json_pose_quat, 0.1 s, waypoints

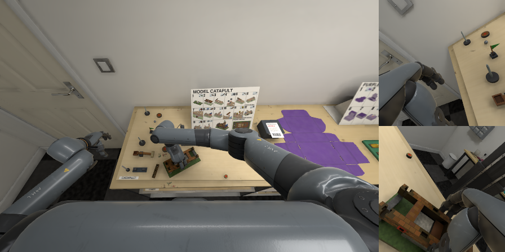R 366 54 67, -1 2 -100, -88 -47 0, 62, tips 17 6 124, 27 85 125, 6 85 125, -14 43 56. L 398 424 183, 0 0 -100, -97 -26 0, 81, tips 17 2 123, 28 -95 125, 6 -96 125, -13 -40 67. Base. Head 0 56. Camera 122 0 774, 56 0 -83, 0 -100 0
{"right": {"position": [0.366, 0.054, 0.067], "rotation": [0.005, -0.858, 0.513, 0.008], "gripper": 0.062, "thumb": [0.017, 0.006, 0.124], "index": [0.027, 0.085, 0.125], "middle": [0.006, 0.085, 0.125], "ring": [-0.014, 0.043, 0.056]}, "left": {"position": [0.398, 0.424, 0.183], "rotation": [0.001, 0.794, -0.608, -0.001], "gripper": 0.081, "thumb": [0.017, 0.002, 0.123], "index": [0.028, -0.095, 0.125], "middle": [0.006, -0.096, 0.125], "ring": [-0.013, -0.040, 0.067]}, "base": [0.000, 0.000, 0.000], "head": [-0.001, 0.976]}

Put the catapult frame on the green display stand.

{"right": {"position": [0.366, 0.054, 0.066], "rotation": [0.006, -0.862, 0.507, 0.008], "gripper": 0.048, "thumb": [0.019, 0.035, 0.121], "index": [0.026, 0.069, 0.123], "middle": [0.006, 0.072, 0.123], "ring": [-0.013, 0.042, 0.056]}, "left": {"rotation": [0.001, 0.792, -0.610, 0.000], "gripper": 0.083, "thumb": [0.016, 0.002, 0.123], "index": [0.028, -0.096, 0.125]}, "base": [0.000, 0.000, -0.001], "head": [0.004, 0.968]}
